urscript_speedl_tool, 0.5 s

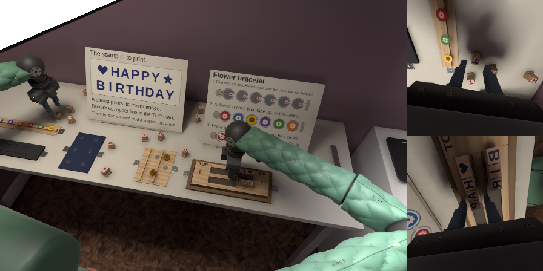R 129 882 556, 0 100 0, -18 0 -98, 36. L -603 855 833, 0 100 0, 36 0 93, 36. Camera 1724, 2 78 63, 100 -3 0

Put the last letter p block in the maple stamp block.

speedl(in_tool([0.053, -0.022, -0.053, 0.00, 0.02, -0.09]), a=5) # right
rq_move(172) # right
speedl(in_tool([0.005, 0.000, 0.000, 0.00, 0.00, 0.00]), a=5) # left
rq_move(172) # left
